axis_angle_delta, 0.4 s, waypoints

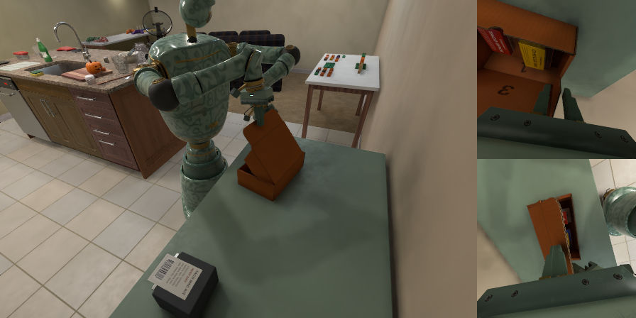R 522 -76 249, 21 1 -98, -97 -9 -20, 0. L 514 58 138, 70 6 -72, -11 99 -2, 25. Base. Camera 974 -657 638, -56 57 -60, 73 68 -5

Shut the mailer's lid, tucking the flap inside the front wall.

right position: -0.5 0.1 -0.4; rotation: 0.80 -0.37 -0.46 0.5; gripper: 0.0
left position: -2.2 4.4 4.3; rotation: 0.24 0.34 -0.91 1.8; gripper: 4.6
base: 0.0 0.0 0.0
